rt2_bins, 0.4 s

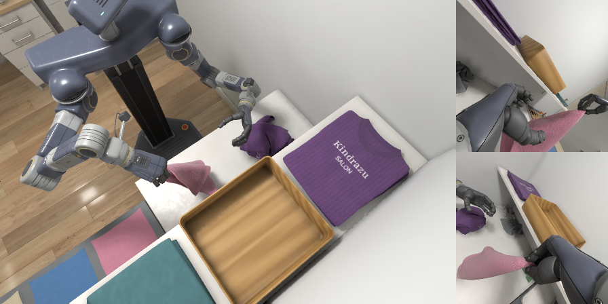R 512 -112 457, 7 5 -100, 76 64 9, 0, tips 15 39 124, 22 50 126, 3 48 126, -12 47 122, -28 49 109. L 482 166 347, 3 -100 3, -100 -3 -3, 68, tips 15 -6 125, 21 -88 125, 4 -88 125, -13 -88 122, -27 -90 109. Base. Camera 848 -98 1286, -30 22 -93, 59 81 0

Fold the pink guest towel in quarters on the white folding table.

0 128 128 125 128 128 128 255 128 128 128 128 128 128 128 128 128 128 128 128 128 128 128 129 126 129 108 131 139 71 128 128 128 128 128 128 128 128 128 128 126 128 128 127 127 128 128 128
